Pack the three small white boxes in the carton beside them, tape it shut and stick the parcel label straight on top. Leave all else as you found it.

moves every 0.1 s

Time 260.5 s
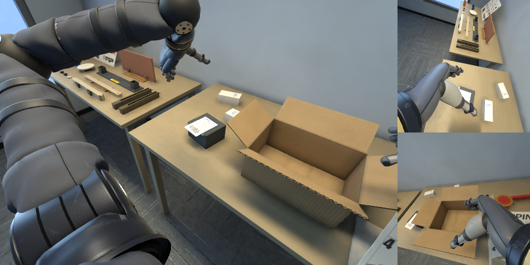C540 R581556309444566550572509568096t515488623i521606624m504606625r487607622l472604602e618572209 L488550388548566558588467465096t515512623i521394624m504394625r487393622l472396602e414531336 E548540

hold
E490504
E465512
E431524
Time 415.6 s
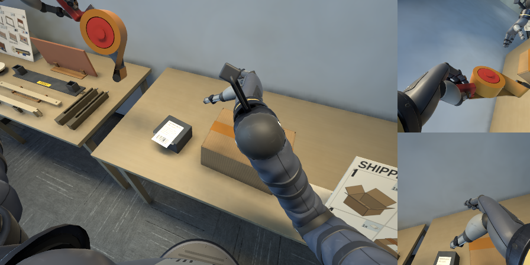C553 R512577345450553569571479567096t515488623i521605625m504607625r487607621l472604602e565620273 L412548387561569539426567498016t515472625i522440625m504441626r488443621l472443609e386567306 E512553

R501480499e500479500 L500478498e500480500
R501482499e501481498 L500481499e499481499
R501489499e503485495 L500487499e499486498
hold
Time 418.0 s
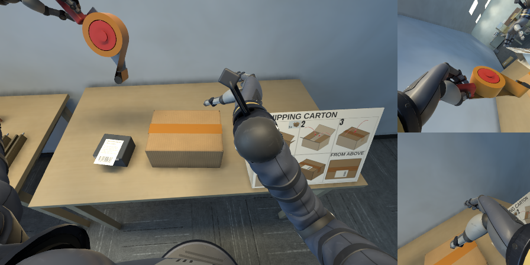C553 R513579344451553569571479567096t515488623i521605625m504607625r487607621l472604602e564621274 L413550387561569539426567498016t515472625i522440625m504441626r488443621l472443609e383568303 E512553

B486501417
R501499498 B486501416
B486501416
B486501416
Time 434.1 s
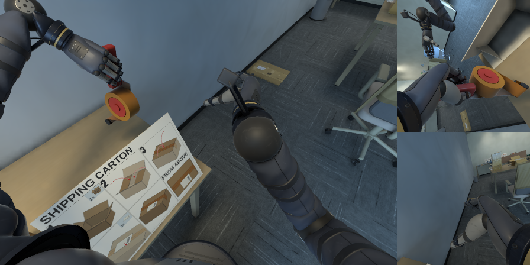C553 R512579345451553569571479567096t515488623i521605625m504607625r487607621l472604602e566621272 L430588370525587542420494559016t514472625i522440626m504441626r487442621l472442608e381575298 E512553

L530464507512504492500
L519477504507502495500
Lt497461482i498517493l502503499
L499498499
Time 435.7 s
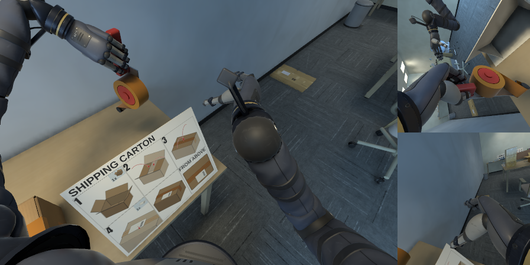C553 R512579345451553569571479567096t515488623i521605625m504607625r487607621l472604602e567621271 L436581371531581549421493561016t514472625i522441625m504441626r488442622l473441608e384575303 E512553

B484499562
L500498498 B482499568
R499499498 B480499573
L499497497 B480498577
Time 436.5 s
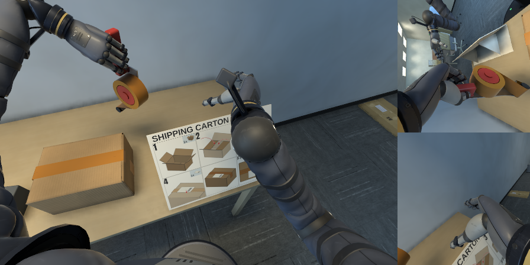C553 R512579345451553569571479567096t515488623i521605625m504607625r487607621l472604602e567621271 L436581371531581549421494561016t514472625i522441625m504441626r488442621l473441608e385575305 E512553

B479498580
B480498577
B480498574
B481498569
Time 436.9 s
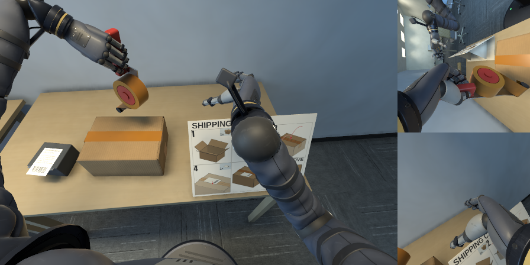C553 R512579345451553569571479567096t515488623i521605625m504607625r487607621l472604602e567621271 L436581371531581549421494561016t514472625i522440626m504441626r488442621l473441608e385575304 E512553

B483499563
B485499557
R502500500 L502499500 B487499551
B489499543
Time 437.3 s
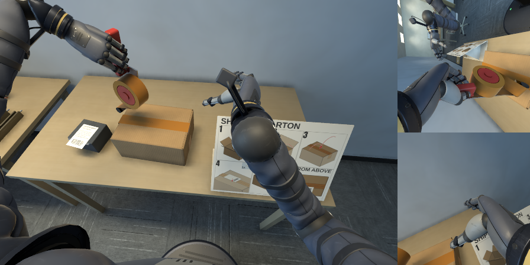C553 R512579345451553569572479567096t515488623i521605625m504607625r487607621l472604602e566621272 L436581371531581549421493561016t514471625i522440626m504441626r488442621l473441608e384575303 E512553

R502500500 L502499500 B491499534
B493499526
L502498500 B496499517
R503500500 L503498501t501462483i498519492m500506498l500502500
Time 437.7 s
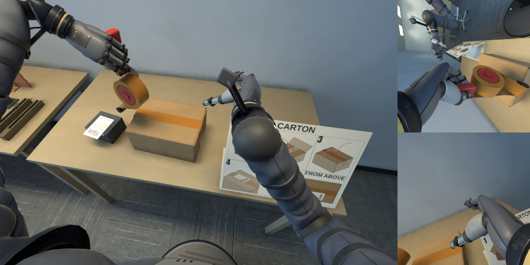C553 R512579345451553569571479567096t515488623i521605625m504607625r487607621l472604602e566621272 L437580372531581550421493561016t514471625i522440626m504441626r488442621l473441608e383575301 E512553

hold
hold
R500500499 L500498499
Li500521492l501503499
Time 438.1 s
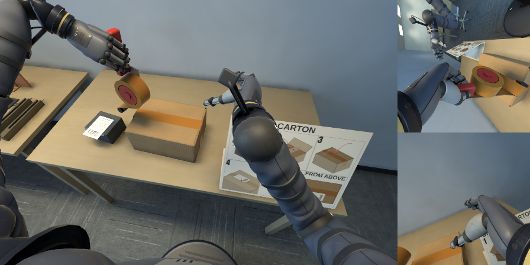C553 R512579345451553569571479567096t515488623i521605625m504607625r487607621l472604602e565621272 L437581372531581549421493561016t514471625i520440626m504441626r488442621l472442608e383575300 E512553

hold
hold
hold
B500500500
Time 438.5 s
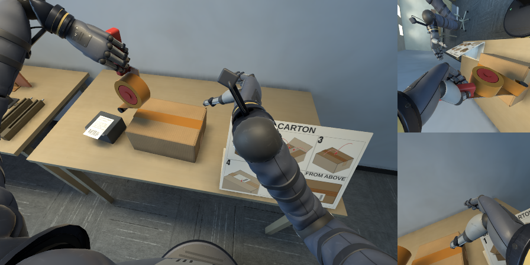C553 R512579345451553569572479567096t515488623i521605625m504607625r487607621l472604602e565621272 L437581371531581549421493561016t515471625i520440626m504441626r488442621l472443608e383575300 E512553

hold
hold
hold
hold
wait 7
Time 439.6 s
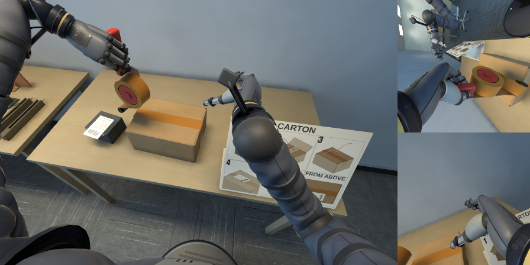C553 R512579345451553569571479567096t515488623i521605625m504607625r487607621l472604602e565621272 L437581372531581549421493561016t515471625i520440626m504441626r488442621l472443608e383575301 E512553

R482513500500493500500e512497500 L520498503500498498500
R465527501500487500500e515500496 L541499506499495495500
R459534502500484500500e508504491 L551499507499495494500
R459533501500484501500e501506490 L550499506499495495500
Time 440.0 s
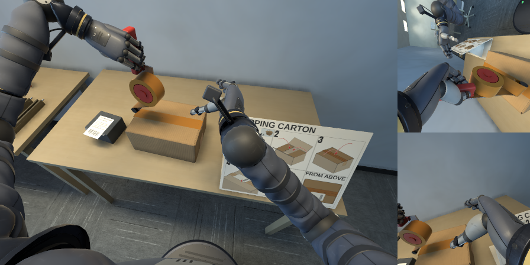C553 R500588345441553561560479577096t515488623i521605625m504607625r487607621l472604602e569621270 L450581374533580550418498557016t515471625i520440626m504441626r488442621l472443608e388577305 E512553

R457532500500484501500e499505492 L549498503500495494500
R456532500500483500500e498503496 L548498501500495493500
R456533500500483500500e497502499 L549498498499496492500
R457533501500484500500e495501501 L550498496499496492500
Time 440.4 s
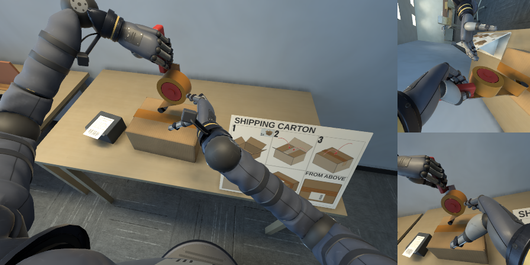C553 R481602345428553545541479589096t515488623i521605625m504607625r487607621l472604602e568623269 L471580375536578552414506551016t515471625i520440626m504441626r488442621l472443608e396581310 E512553

R457533502500484501500e492499504 L549500493499496492500
R456532501500483501500e491497507 L547500491499496491500
R459533501500484500500e490496508 L543504490499497490500t499462483i500521491r500506498
R464533501500487500500e489497507 L538512490499497490500
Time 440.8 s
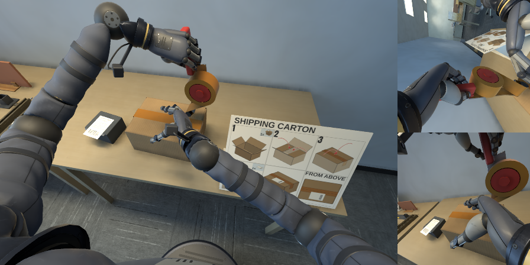C553 R463617345420553527519480596096t515488623i521605625m504607625r487607621l472604602e564622271 L492581372542574552413518546016t515471625i519440626m504441626r488442621l472443608e404587313 E512553

R477535500500492500500e491501500 L530525491498497488500
R489536500500496500500e494506493 L521533493497497487500
R496532499e496508489 L511523496498498491500
R499526499 L503507497
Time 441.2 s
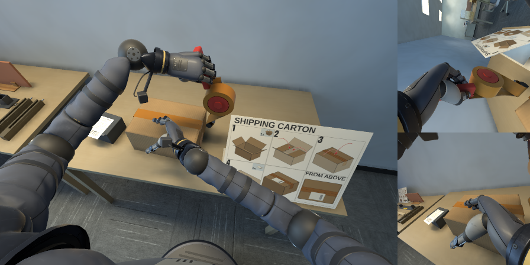C553 R456631345418553520511480597096t515488623i521605625m504607625r487607621l472604602e561624269 L502593370551569552415532541016t514471625i519440626m503441626r487442621l472443608e407598307 E512553

R500520499
R500517499 L500501498
R500513499 L501510495501500502500
R500510500 L502519492501500504500
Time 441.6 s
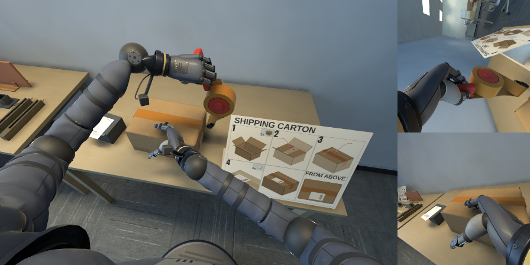C553 R456638345418553521511479597096t515488623i521605625m504607625r488607621l474605602e559626266 L502595369550569552414531541016t514471625i519440626m503441626r487442621l472443608e406599307 E512553

R500510500 L502522490501500505500
R500510501499500500500r499499501l496499501 L501521490502500505500
R500509501r498498501 L500519490502500505500
L500515492501500504500
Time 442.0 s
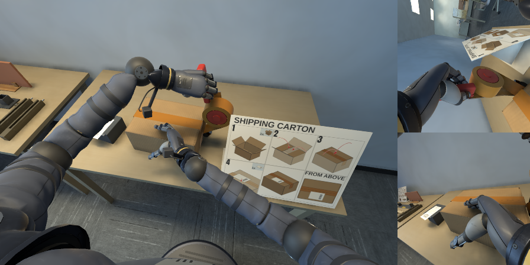C553 R456640345418553522511477597096t515488623i521605625m504607625r490609621l476606601e558627265 L503604365544571554412523542016t514471625i519440626m503441626r487442621l472443608e405601305 E512553

R500508501r496497501l494498502 L500509496
Rl493497502 L500503499
Rr496496502l492497502
Rr495496502l491497502
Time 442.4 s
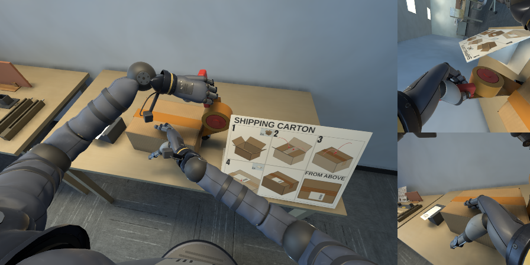C553 R456640345418553522511476596096t515488623i521605625m504607625r490608621l476606601e558627265 L503606364543572554412521542016t514471625i519440626m503441626r487442621l472443608e404602304 E512553

Rr495496502l491496503 L499499501
Rl491495503
Rr495496501l492495503 L498500502
Rr495496501l492495503 L498500503
Rr496496501
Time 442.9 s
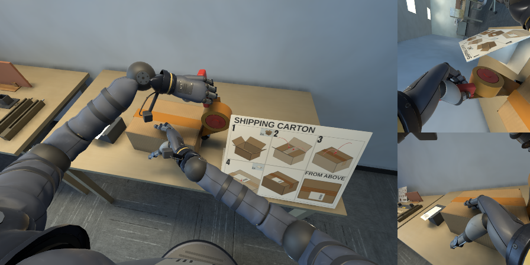C553 R456639345418553523511475596096t515488623i521605625m504607625r488607622l474605601e558627265 L502607364543572554412521542016t514471625i519440626m503441626r487442621l472443608e404602304 E512553

Rr496496501l492495503
Rl492496503
hold
Rl492494503
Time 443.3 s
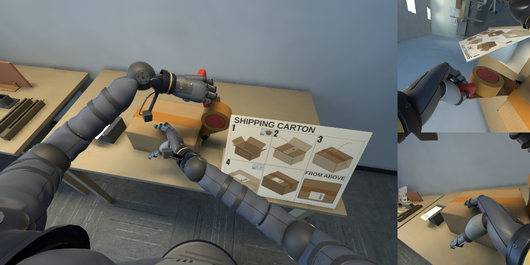C553 R456639345418553523511475596096t515488623i521605625m504607625r488607621l473605602e558627265 L502606364543572554412521542016t514471625i519440626m503441626r487442621l472443608e404602304 E512553

Rr496495501l491495502
Lt499462483i501522490l500502500
Rl492495503
Rr496496502l491494503 Li499520492
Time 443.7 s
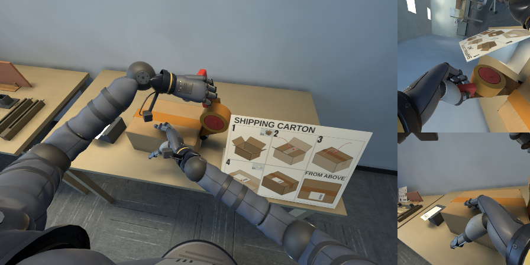C553 R456639345418553523510475596096t515488623i521605625m504607625r487607621l473605601e558627265 L502606364543572554412521542016t514473625i525442625m504441626r487442622l472442609e404602304 E512553

Rl492493504 Lt499460482i496514494m500504498l500504499
Rl492491505
Rr497496501 Li498517493
Rl492490505
